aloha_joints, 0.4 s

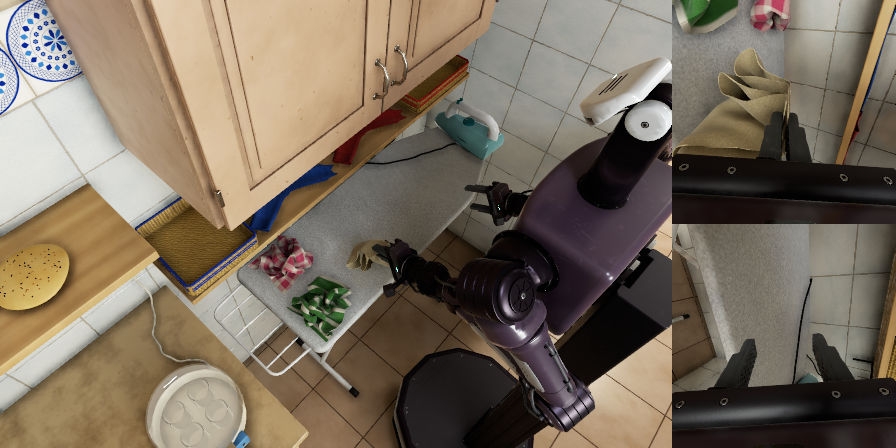R joints -11 68 -65 119 51 -22 -45, 377 -256 1006, 87 8 -49, 49 4 87, 60. L joints -43 -7 -17 125 13 -20 -108, 415 119 1059, 88 -5 -47, 47 -3 88, 4. Torso joints 944. Base. Camera -28 653 2140, 44 -38 -81, -67 -74 -2
[-0.757, -0.126, -0.303, 2.188, 0.222, -0.344, -1.876, 0.04, -0.189, 1.192, -1.142, 2.079, 0.892, -0.385, -0.786, 0.54, 0.944, 0.000, 0.000, 0.000]

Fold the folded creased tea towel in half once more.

[-0.652, -0.109, -0.375, 2.278, 0.385, -0.584, -1.969, 0.00, -0.188, 1.191, -1.142, 2.078, 0.891, -0.386, -0.786, 0.54, 0.944, 0.000, 0.000, 0.000]
